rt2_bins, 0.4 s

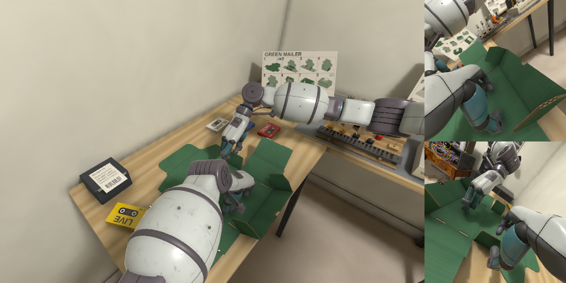R 739 -196 45, 0 16 -99, -3 99 16, 19, tips 24 30 133, 25 84 135, 8 54 93. L 603 -71 9, 1 -2 -100, 2 100 -2, 34, tips 21 -21 139, 23 -97 141, 8 -54 93. Base. Camera 398 292 615, 51 -57 -64, -74 -67 0

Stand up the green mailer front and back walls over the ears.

0 128 129 118 128 128 128 231 128 131 128 129 124 128 128 128 128 128 128 128 128 128 128 176 128 127 128 128 128 128 128 128 128 128 128 128
